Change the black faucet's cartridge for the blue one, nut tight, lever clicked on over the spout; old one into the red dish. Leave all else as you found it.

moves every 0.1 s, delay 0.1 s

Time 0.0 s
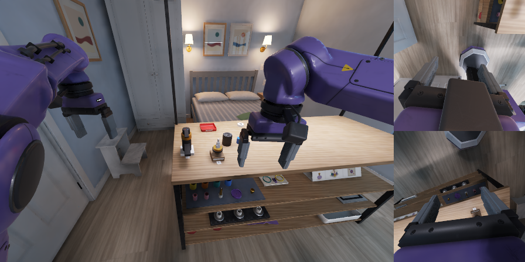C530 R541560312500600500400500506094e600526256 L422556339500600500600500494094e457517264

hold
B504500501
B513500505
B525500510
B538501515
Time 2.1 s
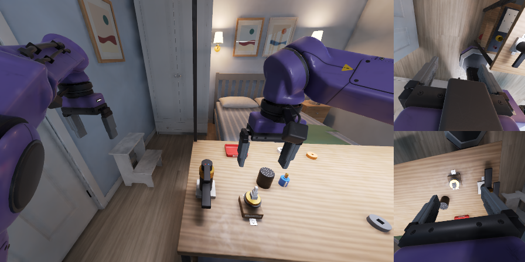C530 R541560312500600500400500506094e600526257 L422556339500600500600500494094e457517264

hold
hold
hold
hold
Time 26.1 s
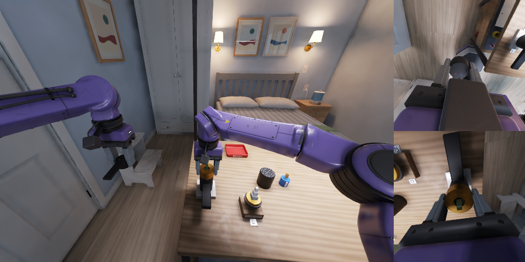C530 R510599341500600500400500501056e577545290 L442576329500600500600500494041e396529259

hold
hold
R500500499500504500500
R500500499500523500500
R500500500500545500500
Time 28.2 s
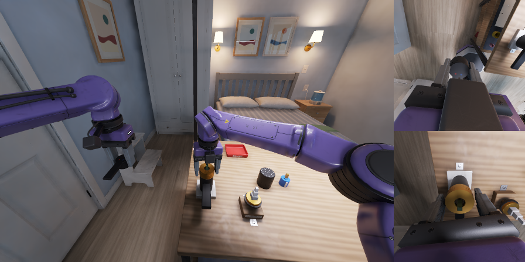C530 R510599341500600500600500502067e577545290 L442576329500600500600500494041e396529259

R500499500500573500500
R500500500500572500500
R500500500500572500500
R500500500500569500500
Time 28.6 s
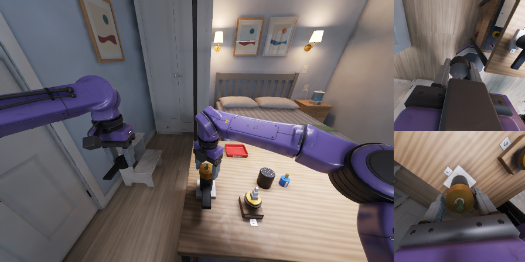C530 R510599341500600500568500427067e577545290 L442576329500600500600500494041e396529259

R500500499500550500500
hold
hold
R500500500500502500460
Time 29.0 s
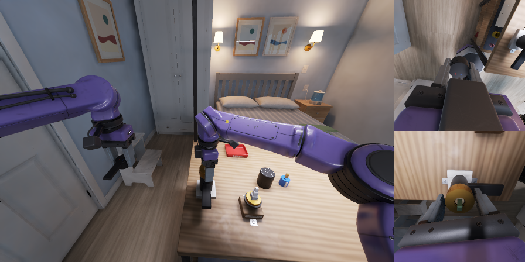C530 R510599341500600500512500401067e577546290 L442576329500600500600500494041e396529259

R500500500500500500460
R500500500500500500460
R500500501500500500490
R500500501500496500490
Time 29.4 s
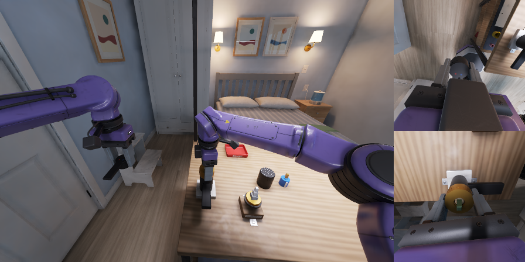C530 R510599341500600500510500401056e577546290 L442576329500600500600500494041e396529259

R500500501500477500490
R500499501500454500500
R500499501500437500500
R500499501500430500500
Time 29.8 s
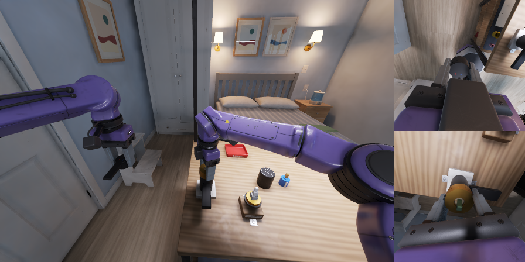C530 R510599341500600500539500408056e577546290 L442576329500600500600500494041e396529259

R500499501500428500500
R500499501500427500500
R500499501500426500500
R500499501500426500500
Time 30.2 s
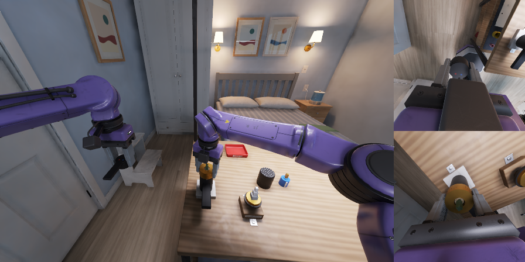C530 R510599341500600500594500466056e577545290 L442576329500600500600500494041e396529259

R500499501500426500500
R500499501500427500500
R500499501500427500500
R500499501500427500500
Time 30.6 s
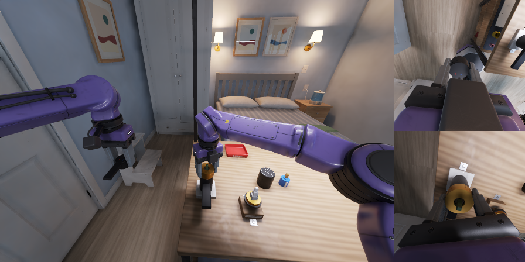C530 R510599341500600500588500547056e577545290 L442576329500600500600500494041e396529259

R500499501500426500500
R500499501500426500500
R500499501500426500500
R500499501500427500500
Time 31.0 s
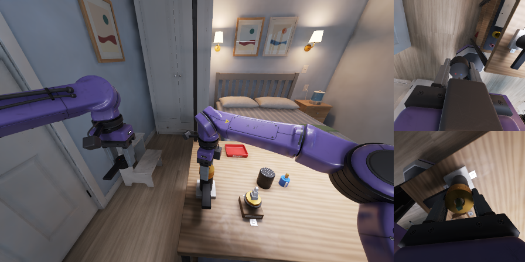C530 R510599341500600500524500597056e577545290 L442576329500600500600500494041e396529259

R500499501500427500500
R500499501500427500500
R500499501500426500500
R500499501500426500500
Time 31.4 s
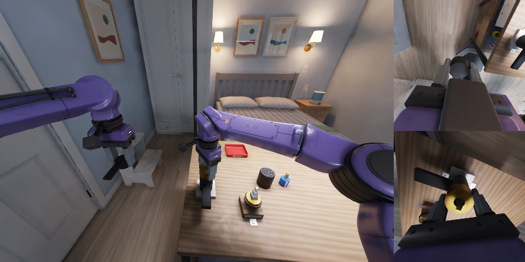C530 R510599341500600500444500583056e577545290 L442576329500600500600500494041e396529259

R500499500500426500500
R500499500500431500500
R500499500500450500500
R500500500500473500500
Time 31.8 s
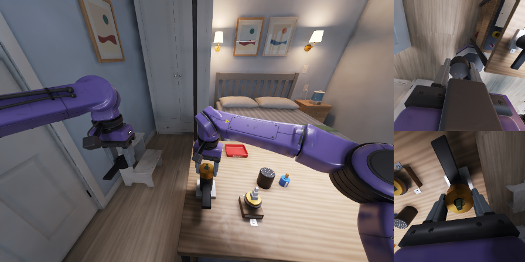C530 R510599341500600500401500516056e577545290 L442576329500600500600500494041e396529259

hold
hold
hold
hold
R500500500500500500511
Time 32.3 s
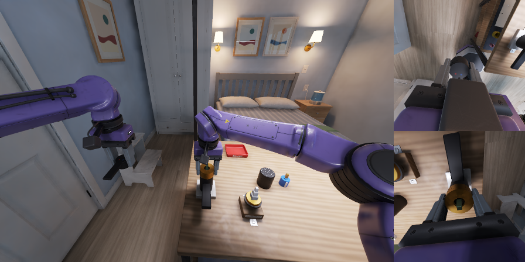C530 R510599341500600500400500501056e577545290 L442576329500600500600500494041e396529259

hold
hold
hold
R500499500500512500500
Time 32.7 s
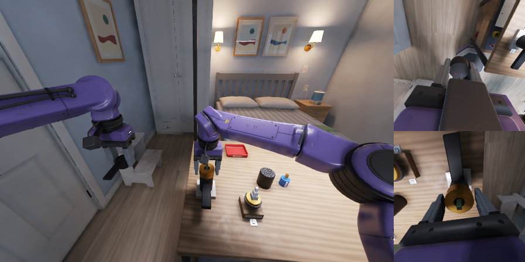C530 R510599341500600500400500501067e577545290 L442576329500600500600500494041e396529259

R500499500500534500500
R500500500500555500500
R500500500500567500500
R500500500500571500500
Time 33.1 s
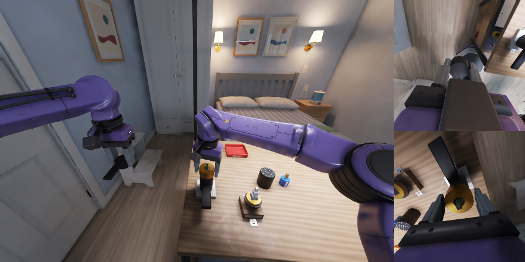C530 R510599341500600500408500540067e576545290 L442576329500600500600500494041e396529259

R500500500500572500500
R500500500500573500500
R500500500500573500500
R500499500500573500500e499497498
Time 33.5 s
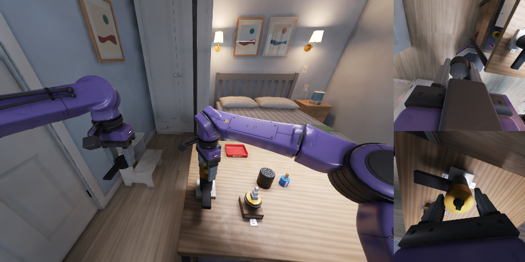C530 R510599341500600500468500595067e576545290 L442576329500600500600500494041e396529259

R500499499500573500500
R500499499501572500500
R500500500501572500500
R500500500500572500500
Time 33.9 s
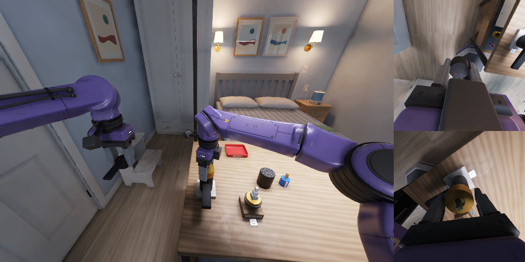C530 R510599341500600500549500587067e576544290 L442576329500600500600500494041e396529259

R500500500500573500500
R500500500500573500500
R500500500500573500500
R501500500500573500500
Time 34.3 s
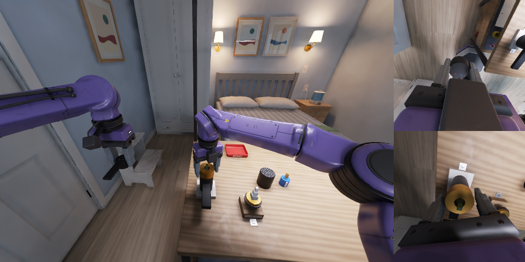C530 R510599341500600500597500522067e576545290 L442576329500600500600500494041e396529259

R501500500500572500500
R500500499500572500500
R500500499500572500500
R500500499500573500500
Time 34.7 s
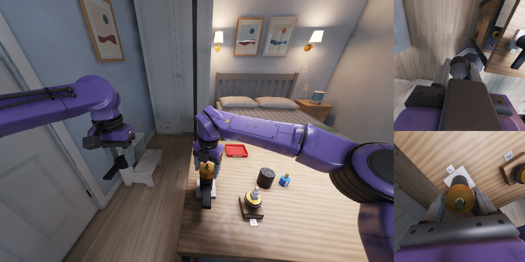C530 R510599341500600500582500443067e576545290 L442576329500600500600500494041e396529259

R500500500500573500500
R500500500500560500500
R500500500500538500500
hold
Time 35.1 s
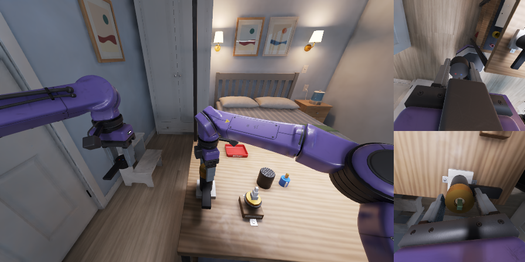C530 R510599341500600500519500402067e577545290 L442576329500600500600500494041e396529259

hold
R500500500500501500460
R500500500500500500460
R500500500500500500460
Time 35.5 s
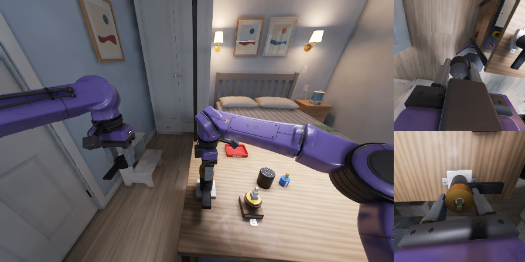C530 R510599341500600500510500400056e577545290 L442576329500600500600500494041e396529259

R500500501500500500490
R500500500500487500490
R500499500500465500490
R500499500500444500500
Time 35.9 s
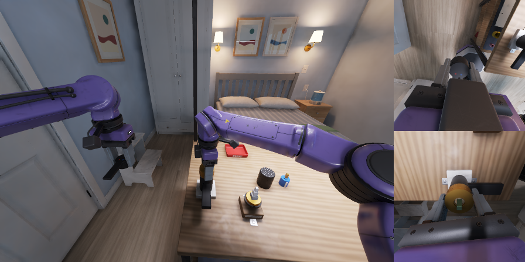C530 R510599341500600500517500401056e577545290 L442576329500600500600500494041e396529259

R500499501500433500500
R500499501500429500500
R500499501500428500500
R500499501500427500500
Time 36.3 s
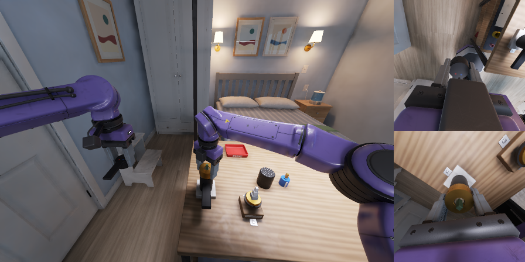C530 R510599341500600500580500439056e577545290 L442576329500600500600500494041e396529259

R500499501500427500500
R500499501500427500500
R500499501500428500500
R500499501500428500500
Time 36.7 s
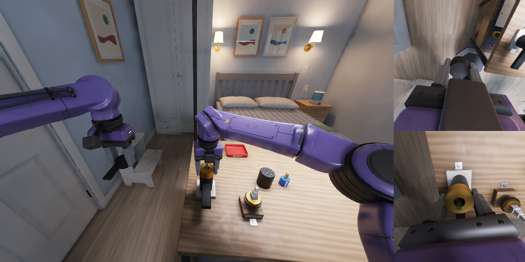C530 R510599341500600500598500519056e576545290 L442576329500600500600500494041e396529259

R500499501500427500500
R500499501500427500500
R500499501500427500500
R499499501500428500500
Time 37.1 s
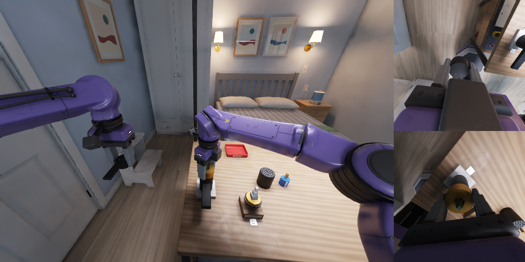C530 R510599341500600500552500585056e576545290 L442576329500600500600500494041e396529259

R499499501500428500500
R499498501500427500500
R499498501500427500500
R499497500500427500500
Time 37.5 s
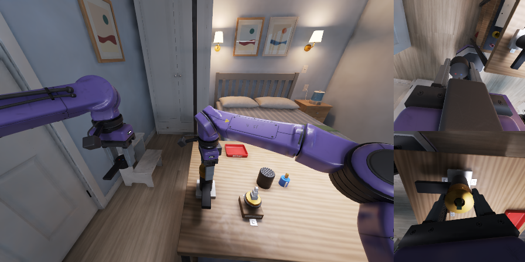C530 R510598341500600500471500596056e576545290 L442576329500600500600500494041e396529259

R499497500500427500500
R500496500500427500500
R500496500500427500500
R500497500500440500500
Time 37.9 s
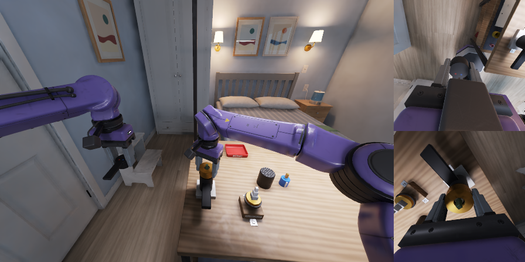C530 R510598341500600500410500543056e576544289 L442576329500600500600500494041e396529259

R500499500500463500500
R500499500500483500500
hold
hold
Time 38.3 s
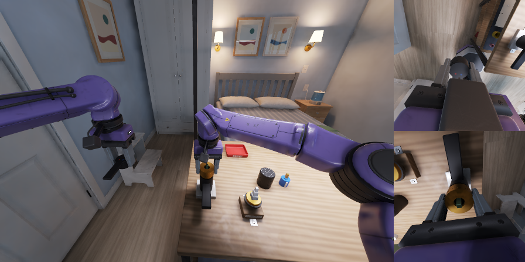C530 R510597341500600500400500501056e576544289 L442576329500600500600500494041e396529259

hold
R500487500
R500474500
R501460500500501500500
R504454502500504500500
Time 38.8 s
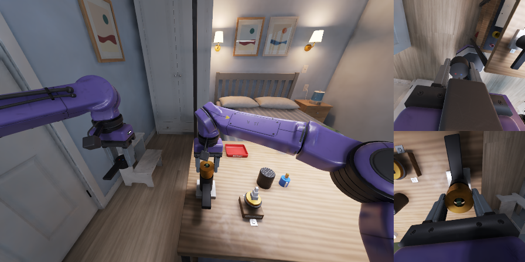C530 R510594341500600500400500500056e575543289 L442576329500600500600500494041e396529259

R513459509500515500500
R524469517500526500500
R533487523500536500500
R536500525500541500500
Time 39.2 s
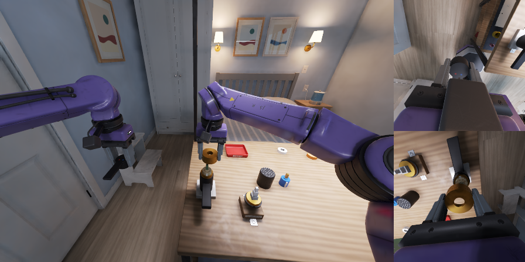C530 R513581344500600500401500514056e573538286 L442576329500600501600500494041e396529259

R535515524500544500500
R532525522500544500500
R530532520500544499500
R528536519500544500500
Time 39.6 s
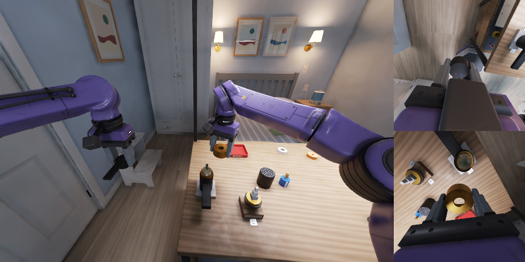C530 R525583352500600500419500559056e577541287 L442576329500600500600500494041e396529259

R527538518500545500500
R527539518500545500500
R527541518500544500500
R526544518501542499500
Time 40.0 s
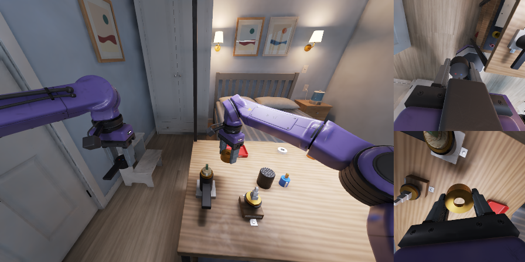C530 R534596358500600499459500591056e582547289 L442576329500600500600500494041e396529259

R520551514501533500500
R513555509501523500500
R507549504
R503538501500505500500
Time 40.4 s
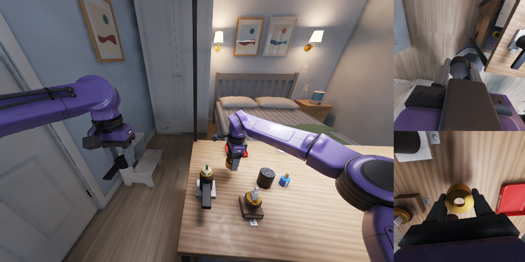C530 R541612363500600500499500600056e586555292 L442576329500600500600500494041e396529259

R501527500
R500520499
R500513499
hold
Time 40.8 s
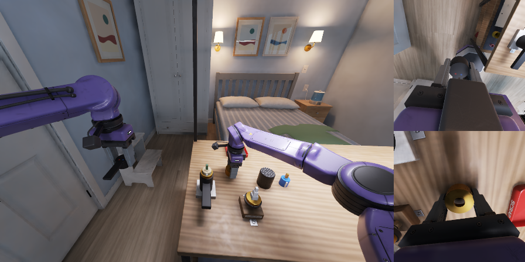C530 R542624363500600500503500600056e587560294 L442576329500600500600500494041e396529259

R500501500
hold
hold
R500502500500500500518
hold
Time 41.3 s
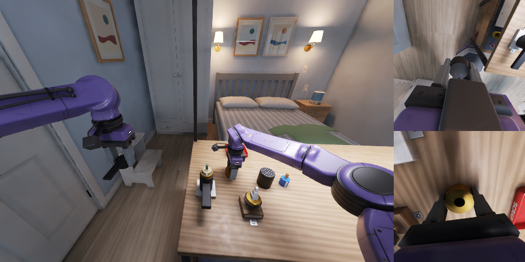C530 R542625364500600500503500600056e588561294 L442576329500600500600500494041e396529259

hold
hold
R500497500
R500487500
R500475500500501500500
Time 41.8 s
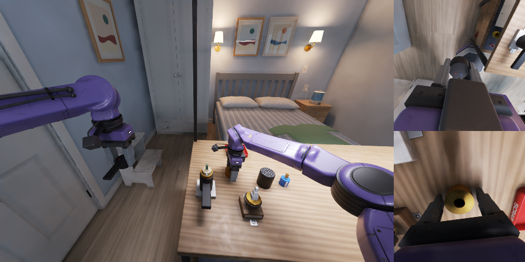C530 R542625363500600500503500600074e588561294 L442576329500600500600500494041e396529259

R499461500500509502500
R497451499501519505500
R492448496502529508500
R486449492503535510460
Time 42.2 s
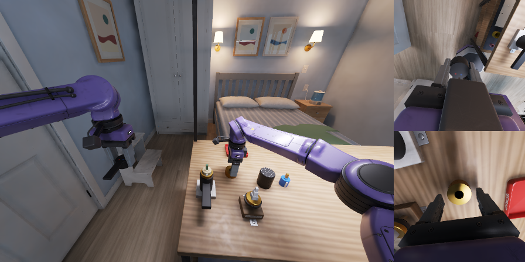C530 R542615363498600500512500599074e587556292 L442576329500600500600500494041e396529259

R479453488504538510500
R473455484505540510500
R470457483506540509500
R470457482507540509500e505479485
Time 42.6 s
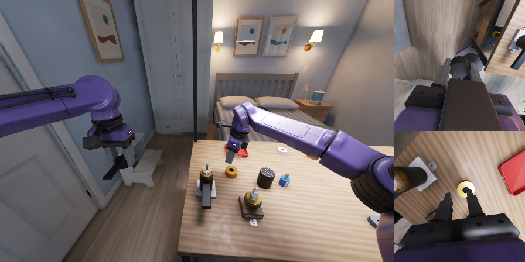C530 R536598360488599508551499586034e591551288 L442576329500600500600500494041e396529259

R471458482508540508500e501478486
R471459481508541507500
R469466480509541506500
R466473478510541505500
